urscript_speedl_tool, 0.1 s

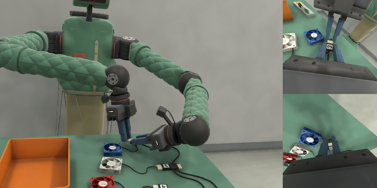R -12 410 808, 24 96 -13, 51 -1 86, 15. L 28 407 784, -77 45 45, 50 0 87, 23. Camera 442, 3 30 95, 99 -10 0

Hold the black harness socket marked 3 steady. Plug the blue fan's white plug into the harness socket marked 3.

speedl(in_tool([0.000, 0.000, 0.000, 0.00, 0.00, 0.00]), a=5) # right
rq_move(222) # right
speedl(in_tool([0.000, 0.000, 0.000, 0.00, 0.00, 0.00]), a=5) # left
rq_move(254) # left
